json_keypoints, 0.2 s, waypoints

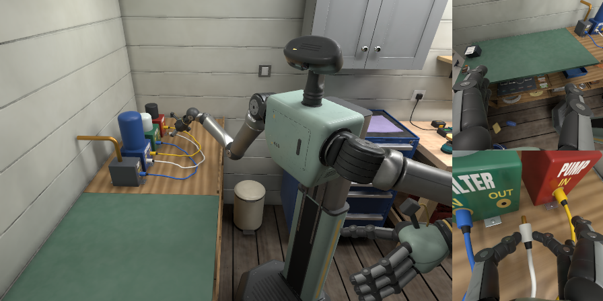R 301 -862 69, 37 -59 -71, -71 -68 20, 15, tips 0 -18 143, 23 79 145, 0 14 145, -23 75 146. L 322 441 399, 70 -51 -50, -64 -75 -14, 126, tips 0 76 145, 23 -74 147, 0 -74 147, -23 -74 147. Base. Camera 704 629 840, -40 -76 -51, -89 46 1
{"right": {"points": [255.6, -790.5, 154.2, 312.9, -849.9, 65.4, 288.3, -873.7, 72.2], "thumb": [0.0, -18.4, 143.4], "index": [23.0, 78.8, 144.6], "middle": [0.0, 14.2, 144.8], "ring": [-23.0, 75.4, 146.0]}, "left": {"points": [237.3, 502.0, 459.1, 274.5, 386.1, 389.0, 368.6, 495.9, 409.6], "thumb": [0.0, 75.7, 144.9], "index": [23.0, -74.1, 146.5], "middle": [0.0, -74.1, 146.5], "ring": [-23.0, -74.1, 146.5]}, "base": [0.0, 0.0, 0.000]}

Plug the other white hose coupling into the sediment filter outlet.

{"right": {"points": [256.3, -782.3, 147.6, 314.0, -841.1, 59.8, 301.7, -856.3, 64.2], "thumb": [0.0, 9.6, 129.4], "index": [23.0, 75.9, 145.8], "middle": [0.0, -25.8, 118.8], "ring": [-23.0, 77.4, 145.0]}, "left": {"points": [237.1, 502.6, 458.9, 274.3, 386.6, 388.8, 368.4, 496.4, 409.4]}, "base": [0.1, 0.0, 0.000]}
